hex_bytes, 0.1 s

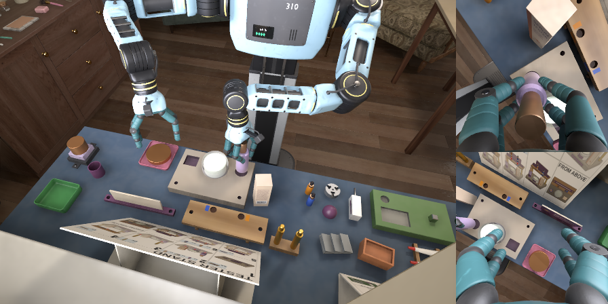R -201 557 511, 8 94 -32, -97 0 -26, 89, tips 19 -53 131, 19 53 131, -19 53 131, -19 -53 131. L 43 667 535, 12 99 -11, -72 1 -69, 19, tips 19 17 130, 19 -19 130, -19 -18 131, -19 17 130. Base. Camera 792, 0 77 63, 100 0 0

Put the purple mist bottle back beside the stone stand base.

80D7FA7FC80580280F34E8008008008008008008008008008008008008037FC80C800800800F62800800800800800800800800800800800800800800800
